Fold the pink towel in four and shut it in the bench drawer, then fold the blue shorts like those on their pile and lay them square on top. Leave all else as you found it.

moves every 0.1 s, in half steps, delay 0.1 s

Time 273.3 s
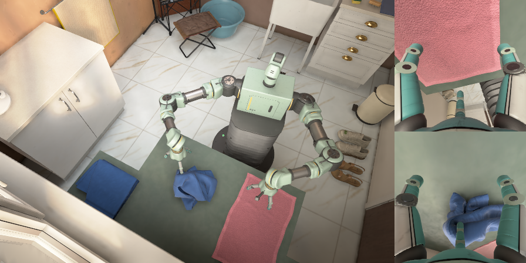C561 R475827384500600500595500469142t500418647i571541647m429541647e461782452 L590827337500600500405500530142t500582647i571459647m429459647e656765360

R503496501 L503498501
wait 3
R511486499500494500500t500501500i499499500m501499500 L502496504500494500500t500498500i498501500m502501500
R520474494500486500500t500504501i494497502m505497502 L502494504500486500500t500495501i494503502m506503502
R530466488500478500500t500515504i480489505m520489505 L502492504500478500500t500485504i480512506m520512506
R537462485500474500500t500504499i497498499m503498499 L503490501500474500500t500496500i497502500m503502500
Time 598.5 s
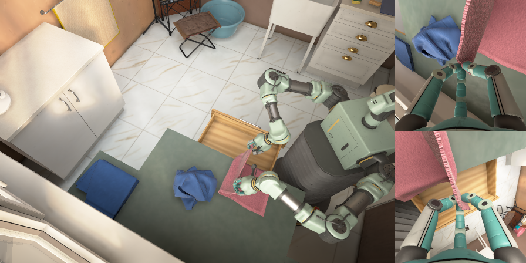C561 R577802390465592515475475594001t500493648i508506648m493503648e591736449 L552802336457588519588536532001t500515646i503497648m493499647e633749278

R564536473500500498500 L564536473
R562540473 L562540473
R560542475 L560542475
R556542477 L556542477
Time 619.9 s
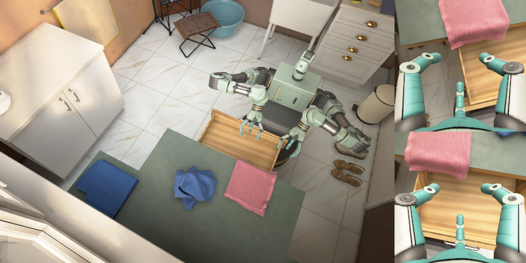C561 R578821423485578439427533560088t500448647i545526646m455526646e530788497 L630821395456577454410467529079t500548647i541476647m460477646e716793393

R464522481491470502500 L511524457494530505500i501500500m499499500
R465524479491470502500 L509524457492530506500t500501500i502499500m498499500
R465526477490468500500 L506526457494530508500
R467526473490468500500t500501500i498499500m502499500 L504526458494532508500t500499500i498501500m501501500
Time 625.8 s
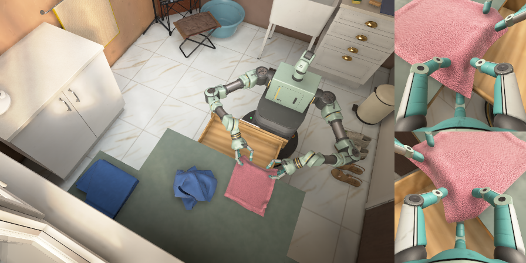C561 R573845391535563430409539490053t500465647i529517647m470517647e526821496 L609845372423563491459461582043t500530646i525486646m475486646e722827392

R502496512t500507498i491494497m510495497 L505496506t500494498i492505497m509505497
R500496510t500504500i497498500m503498500 L505496506t500502502i504498503m496498503
R502496509t500504500i496498500m504498500 L506496508t500497500i497502500m503502500
R502494509t500503501m502499501 L507494505t500489496i487507494m513507494
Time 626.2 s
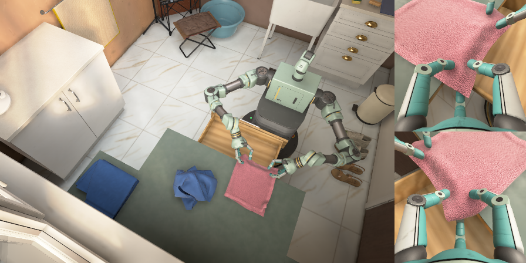C561 R573845393535563430409539490040t500470646i523513645m476514645e526821498 L610845373423563491459461582027t500524644i518490644m483490644e723827392

R502494509t500504500i497498500m504498500 L507494505t500498501i499500502m501500502
R500494510t500504500i497498500m504498500 L507494505t500500502
R500496510t500505500i497498500m504498500 L507496505t500500501i500500501m501500501
R500496510t500504500i497498500m504498500 L507496505t500485493i482511489m519511488
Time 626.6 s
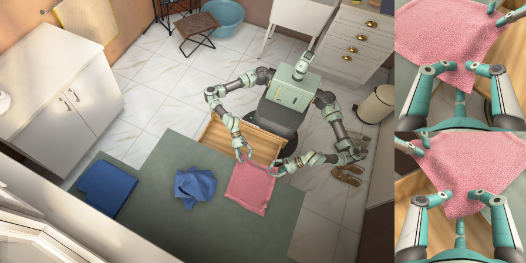C561 R573845394535563430409539490033t500475646i521512646m479512646e525821499 L611845373423563491459461582023t500521646i516491646m484491646e724826392

R501496507t500505500i497498500m504498500 L505496503t500481491i476514485m524514484
R501496507t500505500i497498500m504498500 L505496503t500501503i503498504m496498504
R501496507t500505500i496498500m504498500 L505496503t500502502i498499501m501500501
R499494508t500505500m504497500 L505496503t500490495i484507490m516509490
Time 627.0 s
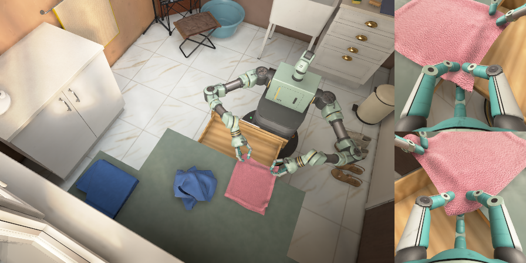C561 R573844395535563430409539490023t500481646i518510646m484510647e525821500 L612844374423563491459461582010t500514644i511495644m490494644e724826392

Rt500504500i496498500m504498500 L505496503t500476485i471516476m530517476
Ri496498500m503498500 Li472515477
Rt500506498i492496497m508495496 L503496503t500480488
Rt500516492i481489488m520488487 Li474513479m526515479
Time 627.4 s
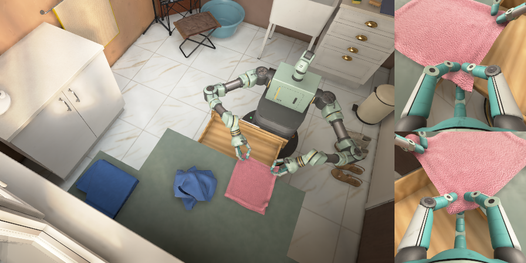C561 R572844396535563430409539490015t500485647i514508646m487508647e525821500 L613844374423563491459461582004t500511643i509497643m492495643e725826392

Rt500521488i476486483m525486482
Rt500515492i483491489m519489488 Lt500482489i475513480m525515480
Rt500511494i487494492m515492491 Li476512481m525514481
Rt500509496i490496495m512493494 Lm524514481
Rt500515492i483491489m519489487 Lt500480488i473514478m527516478
Rt500524484i473485477m530483475 Lt500479487i472514477m528516477
Rt500526483i471484475m531482473 Li472514476m528516476
Rt500525483m531482473
Rt500525483
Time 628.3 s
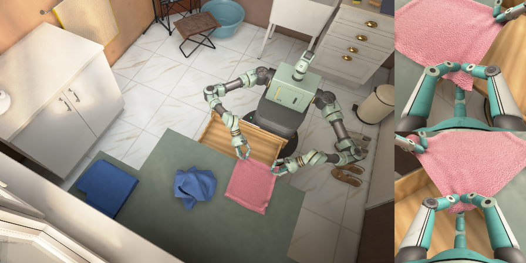C561 R572844396535563430409539490004t500490645i509503644m491505645e525821500 L613844374423563491459461582004t500511643i508497643m492495643e725826392

hold
Ri475491480
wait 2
R500488503503500500500 L501488502503500497500
R498480504506500498500m531481472 L503480503505500496500
R498470504509500495500 L503470503509500495500
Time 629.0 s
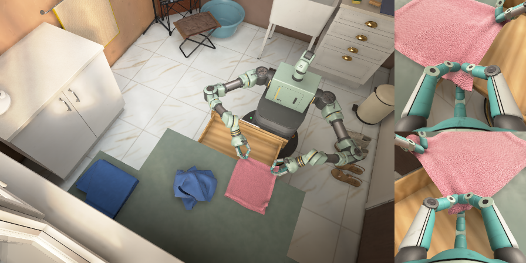C561 R572844396535563431409539490002t500491645i506498641m491507645e525820500 L613844374423563491459460582004t500511643i508497643m492495643e724825392

R499466506511500494500 L503466503511500494500
R499462506511500494500 L501464502512500493500
R499460506512500493500 L501460502512500493500
R499458506513500494500 L501458504512500493500
